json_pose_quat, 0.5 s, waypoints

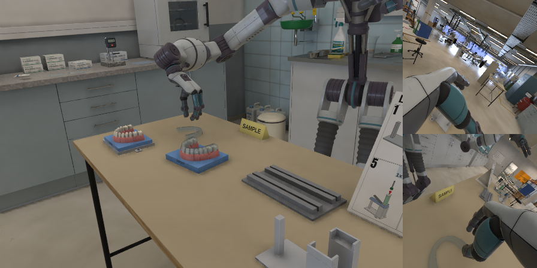R 507 -449 97, 6 -1 -100, 16 99 0, 35, tips 21 27 153, 30 83 155, 6 83 155. L 715 221 463, 43 -81 -40, -89 -45 -5, 119, tips 21 13 152, 30 -130 154, 6 -130 154. Camera 1411 376 449, -71 -61 -34, -64 77 -6
{"right": {"position": [0.507, -0.449, 0.097], "rotation": [0.029, 0.079, 0.996, -0.004], "gripper": 0.035, "thumb": [0.021, 0.027, 0.153], "index": [0.030, 0.083, 0.155], "middle": [0.006, 0.083, 0.155]}, "left": {"position": [0.715, 0.221, 0.463], "rotation": [0.270, 0.706, -0.447, 0.479], "gripper": 0.119, "thumb": [0.021, 0.013, 0.152], "index": [0.030, -0.130, 0.154], "middle": [0.006, -0.130, 0.154]}}

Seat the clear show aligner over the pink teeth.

{"right": {"position": [0.492, -0.438, 0.050], "rotation": [0.004, 0.021, 1.000, 0.000], "gripper": 0.032, "thumb": [0.022, 0.032, 0.153], "index": [0.030, 0.084, 0.155], "middle": [0.005, 0.084, 0.155]}, "left": {"rotation": [0.270, 0.706, -0.447, 0.478]}}
